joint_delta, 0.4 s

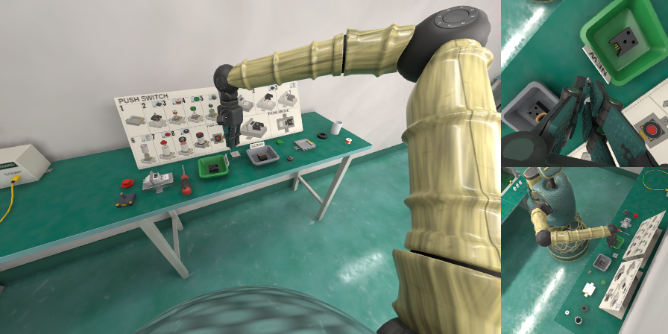R joints 126 23 62 98 -59 -76 106, 723 2 124, 0 -1 -100, 68 73 -1, 7. Torso joints 439. Head -6 41. Camera 134 -9 496, 75 -8 -66, -10 -99 0

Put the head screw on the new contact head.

R529418460502551569872493 E501500
